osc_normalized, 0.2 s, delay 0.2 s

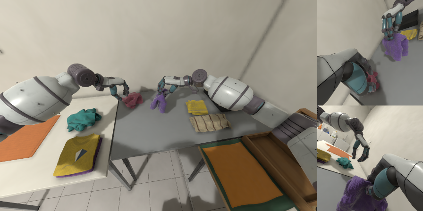R 786 -133 1004, 22 51 -83, 33 76 56, 4, tips 21 39 153, 30 62 155, 11 65 157. L 788 116 1007, 13 -12 -98, -70 69 -18, 25, tips 22 -35 153, 30 -81 154, 6 -80 154. Base. Head -10 42. Camera 213 -15 1415, 73 -13 -67, -17 -98 0

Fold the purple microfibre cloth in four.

[0.176, -0.089, 0.026, 0.009, -0.003, -0.192, 1.00, 0.000, 0.000, 0.000, 0.000, 0.000, 0.000, 0.000, 0.000, 0.000, 0.000, 0.000, 0.000, 0.000, 0.000, 0.000, 0.59, 0.000, 0.000, 0.000, 0.000, 0.000, 0.000, 0.000, 0.000, 0.000, 0.000, 0.000, 0.000, 0.000, 0.000]
